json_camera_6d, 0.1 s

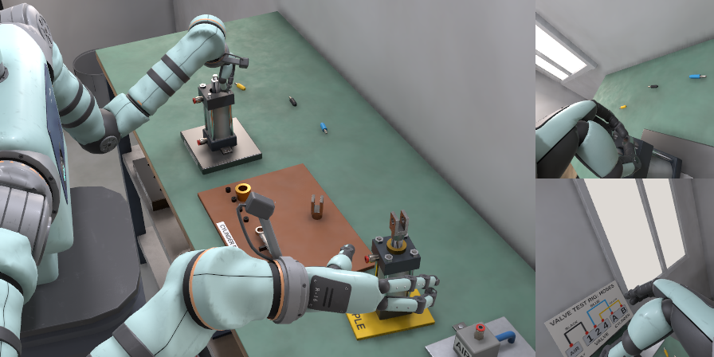R 128 96 798, 57 -16 81, 80 32 -50, 81, tips 13 -10 103, 18 89 104, 3 90 105. L -89 -206 1693, 3 78 62, -19 62 -77, 4, tips 15 -27 90, 15 -48 91, 6 -37 53. Base. Camera 1066, -3 -78 -62
{"right": {"position": [0.128, 0.096, 0.798], "rotation": [0.177, -0.933, -0.315, 0.803, 0.322, -0.502], "gripper": 0.081, "thumb": [0.013, -0.010, 0.103], "index": [0.018, 0.089, 0.104], "middle": [0.003, 0.090, 0.105]}, "left": {"position": [-0.089, -0.206, 1.693], "rotation": [0.982, 0.096, -0.161, -0.186, 0.616, -0.766], "gripper": 0.004, "thumb": [0.015, -0.027, 0.090], "index": [0.015, -0.048, 0.091], "middle": [0.006, -0.037, 0.053]}, "base": [0.000, 0.000, 0.000]}

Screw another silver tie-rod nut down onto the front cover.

{"right": {"position": [0.128, 0.096, 0.799], "rotation": [0.176, -0.933, -0.314, 0.802, 0.321, -0.503], "gripper": 0.081, "thumb": [0.013, -0.010, 0.103], "index": [0.018, 0.089, 0.104], "middle": [0.003, 0.090, 0.105]}, "left": {"position": [-0.090, -0.199, 1.698], "rotation": [0.982, 0.098, -0.160, -0.186, 0.617, -0.765], "gripper": 0.001, "thumb": [0.015, -0.033, 0.088], "index": [0.016, -0.043, 0.089], "middle": [0.006, -0.037, 0.053]}, "base": [0.000, 0.000, 0.000]}
